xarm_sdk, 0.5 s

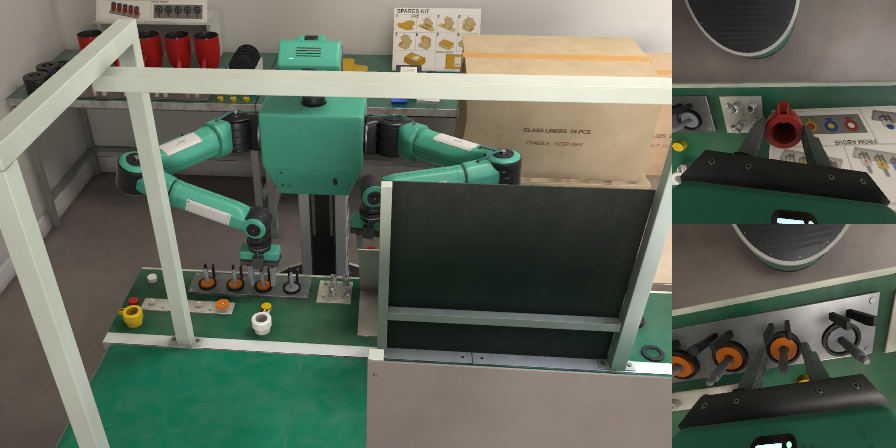R 468 -113 37, 1 0 -100, 0 100 0, 50. L 431 203 132, 0 0 -100, 19 98 0, 52. Base. Camera 1988 273 1293, -82 -9 -56, -10 100 -2
right.set_servo_cartesian([468.0, -112.9, 36.5, -179.8, 0.7, -179.9])
right.set_gripper_position(384)
left.set_servo_cartesian([431.2, 203.3, 132.3, -180.0, 0.2, 169.3])
left.set_gripper_position(399)
base.move(0.0, 0.0, 0.0)

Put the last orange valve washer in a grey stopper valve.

right.set_servo_cartesian([505.6, -155.4, 88.2, -179.6, 0.3, -179.8])
right.set_gripper_position(446)
left.set_servo_cartesian([431.0, 203.4, 132.5, -180.0, 0.2, 169.3])
left.set_gripper_position(323)
base.move(0.1, 0.0, 0.0)
